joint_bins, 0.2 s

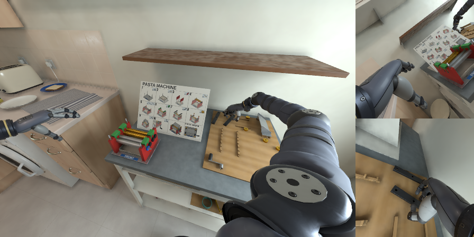R joints 61 81 -78 46 133 -55 -66, 461 -704 23, 0 0 -100, 97 24 0, 17, tips 17 24 106, 17 70 108, 7 43 74, -10 40 66, -21 39 60. L joints 66 26 -34 52 107 -71 -64, 702 140 194, 19 -54 -82, -27 78 -57, 96, tips 15 12 123, 21 -106 124, 4 -106 125, -13 -107 122, -28 -104 102. Torso joints 684. Base. Head -33 39. Camera 122 -47 547, 65 -43 -63, -55 -84 0

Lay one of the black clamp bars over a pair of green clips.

125 126 128 126 130 129 126 46 128 128 128 128 128 128 128 128 128 128 128 128 128 128 128 128 128 128 128 128 128 128 255 128 128 128 128 128 128 128 128 128 128 128 128 128 128 128 128 128 128 128 128 128
